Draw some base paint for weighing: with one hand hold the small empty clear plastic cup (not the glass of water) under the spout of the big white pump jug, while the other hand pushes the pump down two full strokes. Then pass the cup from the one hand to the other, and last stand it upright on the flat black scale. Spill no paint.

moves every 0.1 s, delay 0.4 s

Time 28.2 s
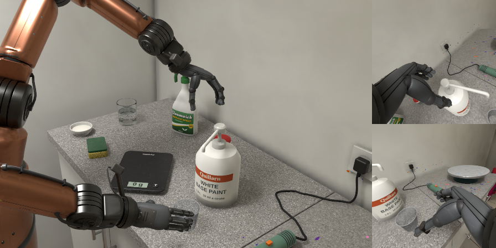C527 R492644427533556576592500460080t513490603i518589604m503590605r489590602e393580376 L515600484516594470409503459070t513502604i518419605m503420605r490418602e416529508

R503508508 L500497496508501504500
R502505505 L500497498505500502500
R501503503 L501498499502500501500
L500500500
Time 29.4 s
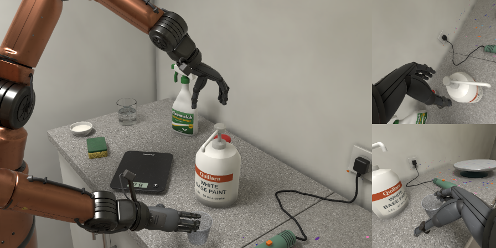C527 R496654438534555577592500460080t513490603i518589604m503590605r490591602e398590385 L516598480500600500407500463070t513502604i518419605m503420605r490418602e423524493

R500492494500505500500r500499500
R502495492500508500500r501500500
R503501491500511500500e505484521
R504505491500513500500
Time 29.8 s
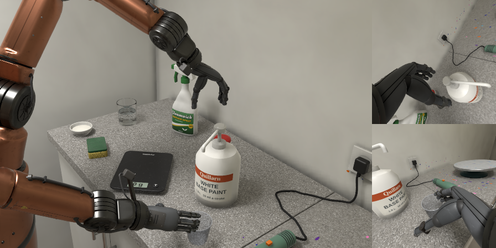C527 R496653437534555577591500459080t513490603i518589604m503590605r489590602e398588385 L516598480500600500407500463070t513502604i518419605m503420605r490418602e423524493

R505505490500514499500
R504504490500513499500
R503504492500511500500
R502503495500508500500
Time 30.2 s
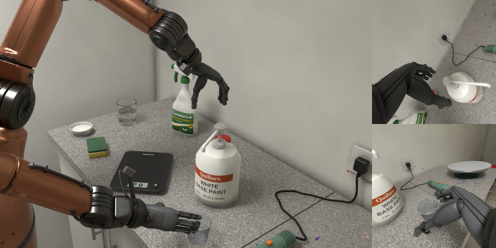C527 R497652434542555573587500450080t513490603i518589604m503590605r489590602e399583390 L516598480500600500407500463070t513502604i518419605m503420605r490418602e423524493

R502502497500505500500
R501501498500503500500
hold
hold
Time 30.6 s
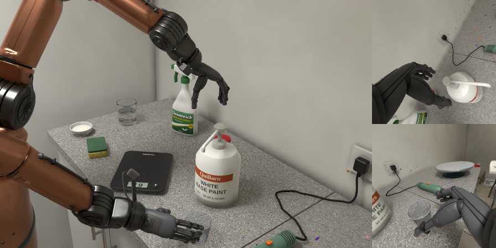C527 R499654430555554564576500435080t513490603i518589604m503590605r489590602e400580398 L516598480500600500407500463070t513502604i518419605m503420605r490418602e423524493

R502503503
R506506507
R510511512
R513514515
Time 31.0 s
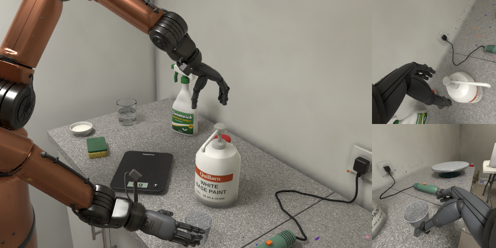C527 R500655429558554561572500431080t513490603i518589604m503590605r489590602e401580401 L516598480500600500407500463070t513502604i518419605m503420605r490418602e423524493

R513514516
R511511513
R508508509
R505505505
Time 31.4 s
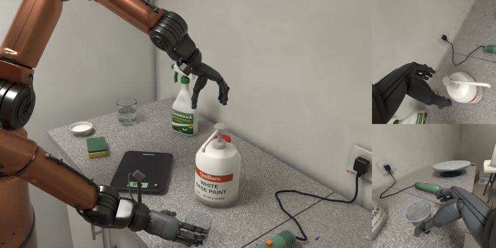C527 R502657431558554561572500431080t513490603i518589604m503590605r489590602e402584404 L516598480500600500407500463070t513502604i518419605m503420605r490418602e423524494

R502502503
hold
hold
hold
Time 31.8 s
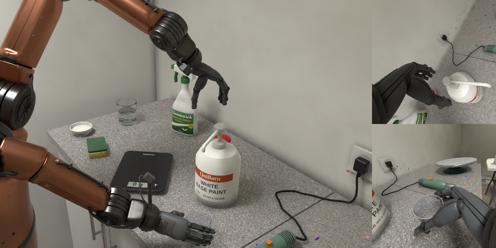C527 R507663437558554561572500431080t513490603i518589604m503590605r489590602e402595411 L516598480500600500407500463070t513502604i518419605m503420605r490418602e423524493

hold
Rt500505501i500495501m500494500r500494500
Rt500511501i500488501m500488500r500488500
Rt500515501i500487501m500488500
Ri500490500m500489500r500489499
Rt500504500i500499500m500499500r500494500
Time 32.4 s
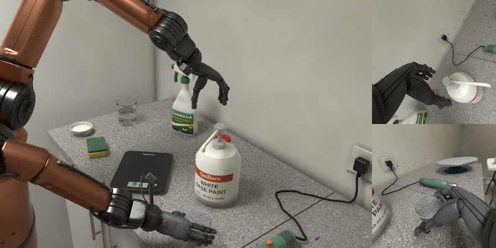C527 R508663438558554561572500431080t513491604i518588605m503588605r489588603e402595412 L516598480500600500407500463070t513502604i518419605m503420605r490418602e423524494

Rt500504500i500499500m500501500r500496500
Rt500506500i500496500m500499500r500498500
Rt500506500r500497500
Rr500497500
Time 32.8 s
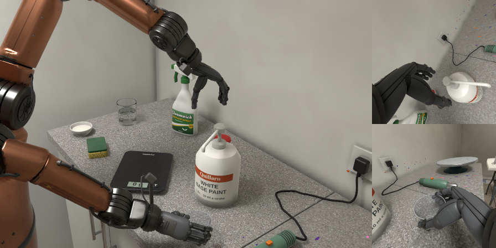C527 R508663438558554561572500431060t513503605i518576605m503575605r489575602e402595412 L516598480500600500407500463070t513502604i518419605m503420605r490418602e423524494

Rt501506500i500495500m500498500
Rr500498500
R500498500 Lt500494500i500508500m500506500r500505500
R500493500 L500501500t500488500i500514500m500512500r500512500
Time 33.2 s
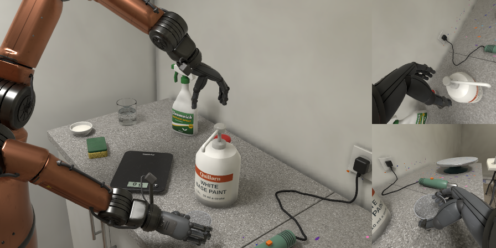C527 R508663438558554561572500431059t512504604i518576605m503576605r489572602e402595412 L516598480500600500407500463070t513502604i518419605m503420605r490418602e423524494

R500487500 L500503500t500488500i500513500m500512500r500512500
R500476501 L501507500t500490500i500506500m500505500r500510500
R500465503500499500500 L501510500t500496500i500503500m500505500r500505500
R501459509500497500500 L501513500t500501500i500501500m500500501r500503500
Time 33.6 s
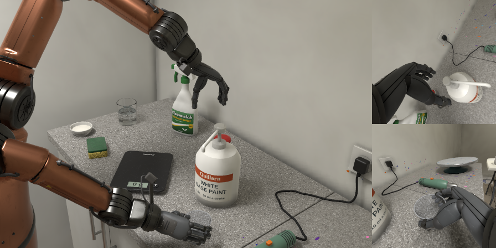C527 R508663438558554561572500431057t513504604i518575605m503575605r489571602e402595412 L516598480500600500407500463063t513499605i518424605m503423605r490421602e423524494

R503458516500496500500 L501514501t500491499i500506500m500503500
R505463524500494500500 L502514501t500498500i500501500
R506471531500492501500 L502513501t501486498i500507499m500505499
R506482532500492500500 L501511501t500502500i500498500m500501500
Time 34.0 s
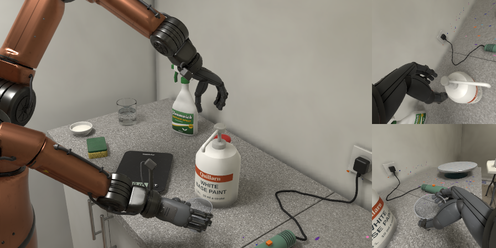C527 R508649439557554562573500432057t513505604i518575605m503575605r489571602e402583411 L517602480500600500407500464043t513489605i518434605m503433605r490433602e425525494

R505490528500493500500 L500508500
R504497520500495500500 L500506500t499507501
R502498514500497500500 L500503500m500499500
R501500507500498500500
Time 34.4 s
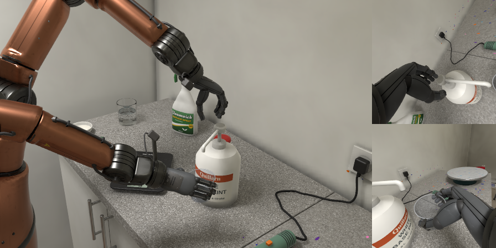C527 R510637450551554566579500439057t513505604i518575605m503575605r489571602e401577415 L518607480500600500407500463031t513480604i518438605m503436605r490434602e428527496

hold
hold
L500500499
hold
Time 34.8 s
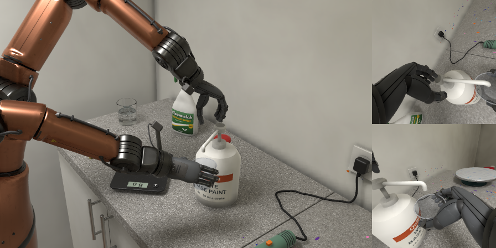C527 R511636458547555570583500444057t513505604i518575605m503575605r489571602e401581420 L518610480500600500407500464039t512487605i518435605m503435605r490434602e429529497

hold
hold
hold
L500500500
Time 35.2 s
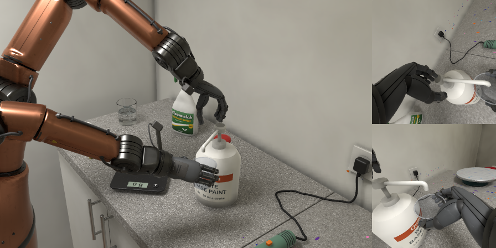C527 R511636458546554570583500445057t513505604i518575605m503575605r489571602e401581420 L518610480500600500407500463040t512487605i518435605m503435605r490434602e429529497

L501502501
L501502501
L500501500
hold
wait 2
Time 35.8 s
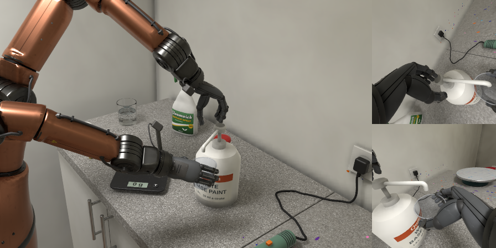C527 R512636458546554570583500445057t513505604i518575605m503575605r489571602e401581420 L518610480500600500407500463040t512487605i518435605m503435605r490434602e430530498

L500502500
L500505500
L500510500
L500514500
L500517500
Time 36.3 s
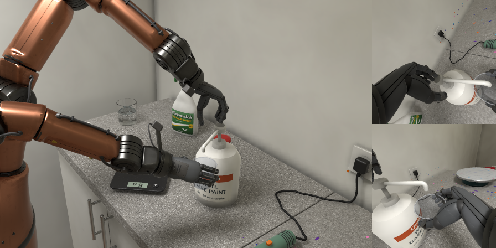C527 R512636458546554570583500445057t513505604i518575605m503575605r489571602e401581420 L518611480500600500407500463040t512487605i518435605m503435605r490434602e430530498

L499520500
L499521500
L499520500m500499501
L499516500i500499501
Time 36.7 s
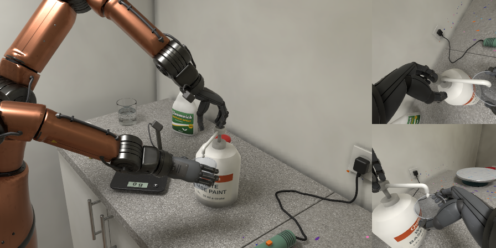C527 R511636458546554570583500445057t513505604i518575605m503575605r489571602e401581420 L518615480501600500407501463039t512487605i518435605m503435605r490434602e432532499

L499515500
Lm500498502
L499515501
Li501498502
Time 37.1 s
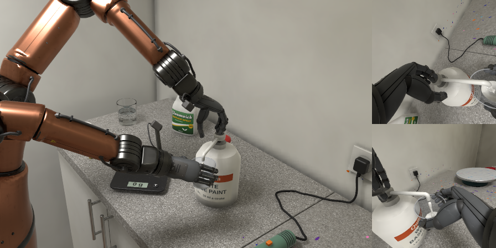C527 R511635458547554570583500445057t513505604i518575605m503575605r489571602e401581420 L519620480503600501407503464039t512487605i517436604m503436604r490434602e434535501

Li501497502m501497502
R502501500t499505500 Lm501496502
L499516501
Li501496501m500496502
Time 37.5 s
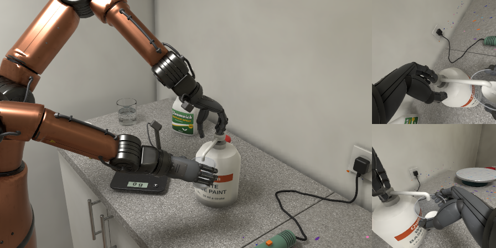C527 R511635458547554570583500445057t513505604i518575605m503575605r489571602e401582420 L519620480504600501407504464038t512487605i517436605m503436604r490434602e435535501

hold
Li502496501
Lm500496502
L499513501i502495501
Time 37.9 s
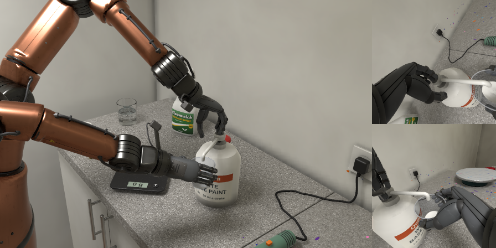C527 R511635458547554570583500445057t512505604i518575605m503575605r489571602e401581419 L519619480504600501407504464039t512487605i517436605m504435605r490434602e434535501

L499508501
L500500501
Rt501505500i499496500 L500491501
L500487500
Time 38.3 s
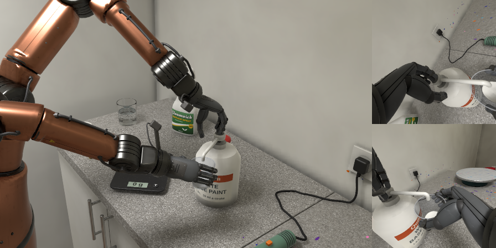C527 R511635458547554570583500445057t512505604i518575605m503575605r489571602e401581419 L518619480504600501407504464040t512487605i517435606m504435605r490434602e434535501

L500487501m499497501
L500489501
L500493501i499502499
L500499500i499503499
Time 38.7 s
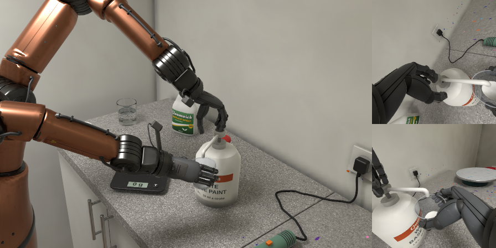C527 R511636458546554570583500445057t512505604i517574605m503575605r489571602e401581419 L518616480502600501407502464041t512487605i519433606m504434606r490434602e433533500

L500505500m500502499
L499513500
L499520500m501503499
L499522500
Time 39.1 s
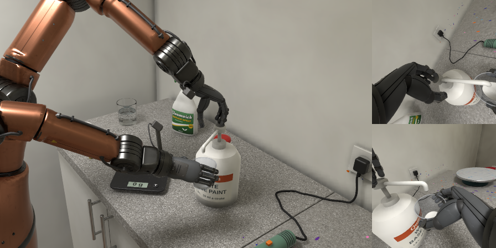C527 R511636458546554570583500445057t513505604i517574605m503575605r489571602e401581419 L518612480500600500407500463042t512487605i518433606m503432607r490434602e431531499

L499522500m501503500
L498519500
L498516500i499500500m500503500
L498516500
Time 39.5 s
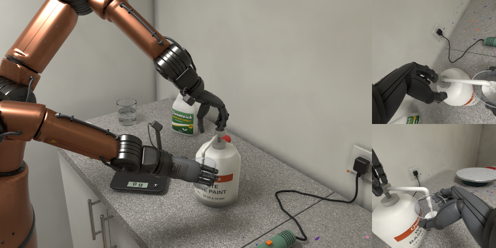C527 R511635458546554570583500445057t513505604i517574605m503575605r489571602e401581419 L519618480501600500407501463041t512487605i518435605m503433605r490434602e434534501

L498515500i500500501
L498511500m501502501
L498506501
L498497501e497495496
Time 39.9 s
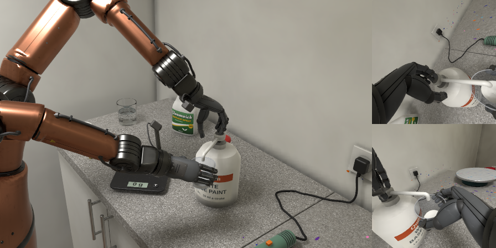C527 R511635458547554570583500445057t513505604i517574605m503575605r489571602e401581419 L519620480503600501407504464040t512487605i517435604m503434604r490434602e435535502

L498487500m500502501
L498482500i500499501
L499482500m500501501
L500486500
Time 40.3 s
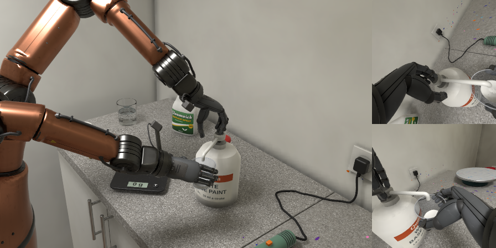C527 R511636458546554570583500445057t513505604i517574605m503575605r489571602e401581419 L519618480502600501407502464040t512487605i518435605m504435605r490434602e433534500

L500490500i500501500m500499500
L499495500i500501499
hold
hold
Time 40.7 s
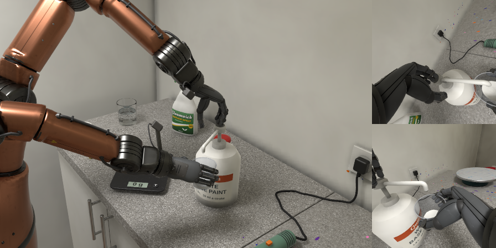C527 R511636458546554570583500445057t513505604i517574605m503575605r489571602e401581419 L518611480500600500407500463040t512487605i518434606m504436606r490434602e430530498

L500499500
hold
L499499500t500505499i500494500m500494499r500495500
R498500498i501497501 L495494501t500517499i500482500m500482499r500483500
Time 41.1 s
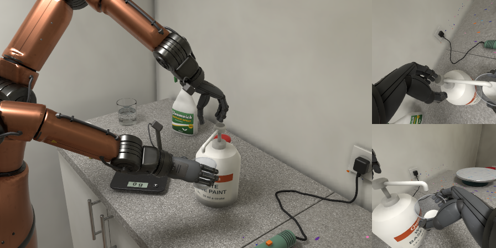C527 R511636458546554570583500445057t513505604i517574605m503575605r489571602e401581419 L518610480500600500407500463040t512487605i518435605m504435606r490434602e430529497

R495500497 L490489501499501500500t500523499i500479500m500476500r500480500
R493499496 L487489502497501499500e482481481
R492499497 L487492502495502498500i500492499r500491499e483481476
R493500497 L488495502494502498500e484487486
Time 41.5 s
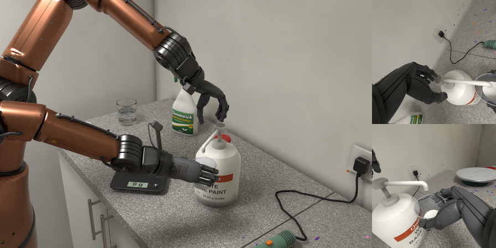C527 R511636458546554570583500445057t513505604i517574605m503575605r489571602e401581419 L518609480500600500407500463046t512490604i518431605m504432605r490431603e430529497

R493500496 L488495502494502498500e484494500
R488501496500499500500 L486497504491503496500e480501521
R482500496500498500500 L482500505487505494500r500499500
R478500497500497500500 L481501504484506493500
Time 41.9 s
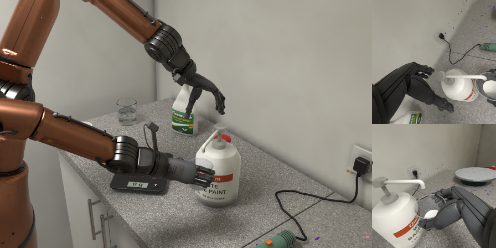C527 R509635456546554570583500445057t513505604i518575606m503575605r489571602e401578417 L513605481502600495406500466081t512510603i518412605m504410606r489412602e423522490

R477499500500496500500 L481502504483506494500
R478500502500495500500 L482503504483506494500
R478500504500494500500 L483504504483506493500
R479500505500494500500 L483505504483506493500
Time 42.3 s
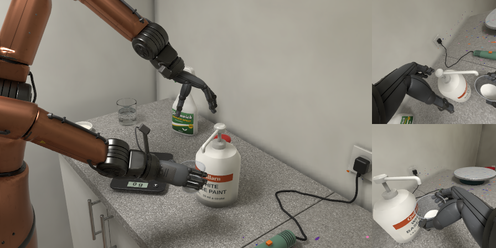C527 R503636455545554571584500446057t513505604i518575606m503575605r489571602e400573411 L507605482508597479404502471081t512511603i518413605m504410606r489410602e415522497

R481499506500494500500 L482507504483506494500
R484500506500495501500 L482510504483506494500
R487500504500496500500 L482513504483506494500
R490500502500497500500 L483516504484506493500
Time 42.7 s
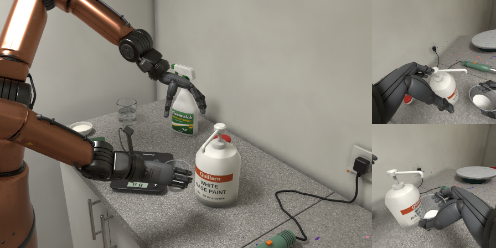C527 R493636456540554574588500453057t513505604i518575606m503575605r489571602e399568403 L500606483514588455402505479081t512511603i518413605m504410606r489410602e403533518

R494500501 L483519503484506493500
R497500501500499500500 L484521503485505494500e477577510
Re500499502 L486521503486505495500e481555502
L487521501487505495500e486528499
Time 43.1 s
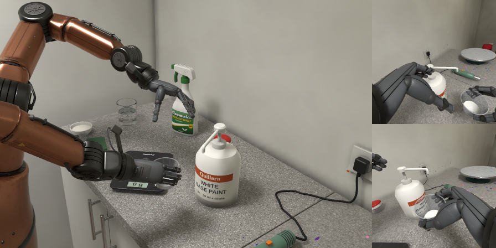C527 R486636458535554576591500459057t513505604i518575606m503575605r489571602e397566398 L491611484517570431401511487081t512511603i518413605m504410606r489410602e388570541

L489525495488504495500e494512499
L491529490489504496500e502508500
L495528484492503497500e509507501
L499524480496501498500e514506501
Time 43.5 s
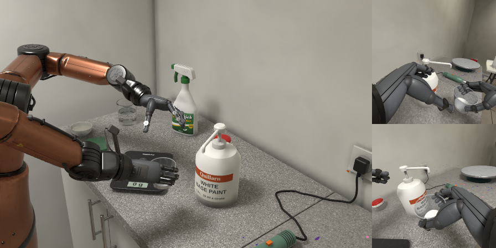C527 R485636459534554577592500460057t513505604i518575606m503575605r489571602e397566398 L485619484516555418402516491081t512511603i518413605m504410606r489410602e381592543

L501518482e512506501
L501511486e509503501
L501505492
hold
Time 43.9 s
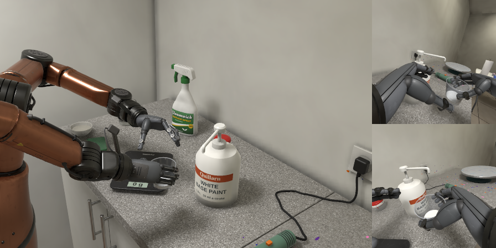C527 R485636458534554577592500460057t513505604i518575606m503575605r489571602e397565398 L482630479515541410402520493081t512511603i518413605m504410606r489410602e382597543

hold
hold
hold
L500502496
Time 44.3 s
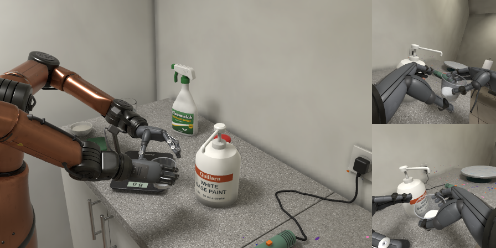C527 R485636458534554577592500460057t513505604i518575606m503575605r489571602e397566398 L483635473515541410402521493081t512511603i518413605m504410606r489410602e386599543

L501504491e507502500
L502507484e512504500
L503510479e516505500
L503511477e518508499
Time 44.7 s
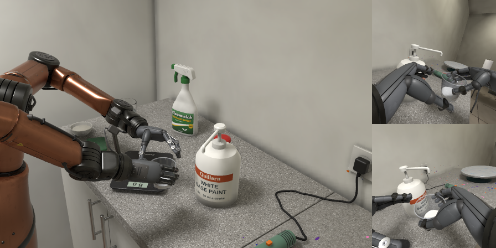C527 R485636458534554577592500460057t513505604i518575606m503575605r489571602e397566398 L483635473515541410402521493081t512511603i518413605m504410606r489410602e386599543

Ri499496500 L503511479e518506499
L502508484e513506499
L501505490500501500500e509504499
L500502495e504501500
